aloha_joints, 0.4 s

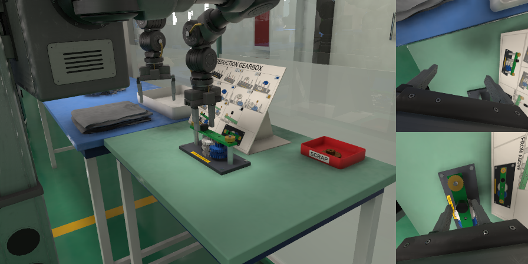R joints 92 -2 -114 96 -66 0 -77, 450 -3 897, 0 0 -100, 100 -9 0, 46. L joints 106 35 -126 123 -61 -3 -129, 434 258 947, 0 0 -100, 85 -52 0, 110. Torso joints 792. Base. Camera -143 -775 1220, 56 76 -33, 80 -60 -5
[1.843, 0.611, -2.193, 2.141, -1.062, -0.053, -2.247, 1.00, 1.604, -0.038, -1.986, 1.670, -1.154, -0.008, -1.352, 0.42, 0.792, 0.000, 0.000, 0.000]

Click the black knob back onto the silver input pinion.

[1.843, 0.610, -2.193, 2.142, -1.062, -0.053, -2.246, 1.00, 1.645, 0.000, -1.960, 1.739, -1.176, 0.009, -1.325, 0.78, 0.792, 0.000, 0.000, 0.000]
